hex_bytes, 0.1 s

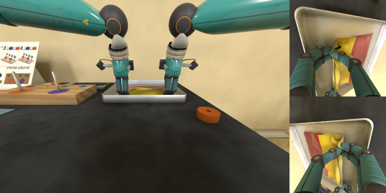R 95 114 405, -1 89 46, 1 46 -89, 0, tips 0 2 143, 12 15 144, -12 13 146. L -82 116 408, -1 89 46, 2 -46 89, 0, tips 0 -9 141, 12 -22 145, -12 -21 145. Base. Head 0 20. Camera 154, 0 34 94, 100 0 0

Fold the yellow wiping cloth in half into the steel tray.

8037C47DB800800800FFF80080080080080080080080080080183B7DB800800800FF8800800800800800800800800800800800800800800
